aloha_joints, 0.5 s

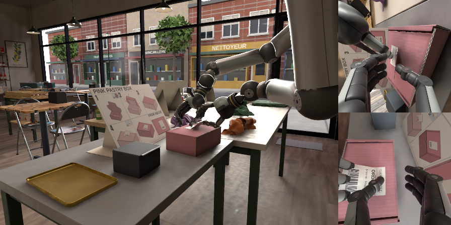R joints 55 22 -77 70 -50 3 114, 558 41 902, 1 66 -76, 98 12 12, 47, tips 0 -33 145, 23 31 147, 0 32 147, -23 32 147. L joints -13 0 -52 105 64 -29 -13, 458 33 919, 82 10 -57, -57 -7 -82, 18, tips 0 10 141, 23 -24 147, 0 -26 144, -23 -24 146. Torso joints 886. Base. Camera -103 805 1115, 70 -70 -17, -71 -71 -1
[-0.221, -0.002, -0.903, 1.826, 1.123, -0.508, -0.219, 0.15, 0.000, 0.010, 0.141, 0.023, -0.024, 0.147, 0.000, -0.026, 0.144, -0.023, -0.024, 0.146, 0.954, 0.391, -1.344, 1.223, -0.877, 0.056, 1.994, 0.38, 0.000, -0.033, 0.145, 0.023, 0.031, 0.147, 0.000, 0.032, 0.147, -0.023, 0.032, 0.147, 0.886, 0.000, 0.000, 0.000]

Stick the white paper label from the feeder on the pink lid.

[-0.230, -0.002, -0.909, 1.837, 1.132, -0.502, -0.228, 0.16, 0.000, 0.012, 0.143, 0.023, -0.025, 0.147, 0.000, -0.026, 0.144, -0.023, -0.024, 0.146, 0.948, 0.393, -1.348, 1.226, -0.867, 0.048, 1.988, 0.40, 0.000, -0.036, 0.146, 0.023, 0.031, 0.147, 0.000, 0.031, 0.147, -0.023, 0.032, 0.147, 0.886, 0.000, 0.000, 0.000]
